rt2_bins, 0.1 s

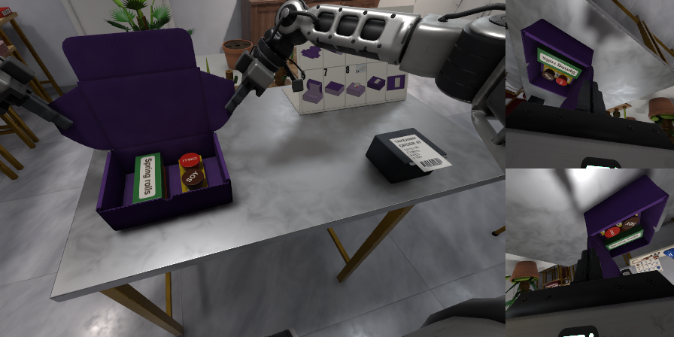R 579 -108 155, 12 61 -78, -95 29 8, 2. L 581 230 176, 6 -45 -89, 95 29 -8, 2. Base. Camera 116 -23 435, 66 -20 -73, -28 -96 0

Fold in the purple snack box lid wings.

0 123 130 128 126 127 107 255 124 126 128 130 128 149 255 128 128 128
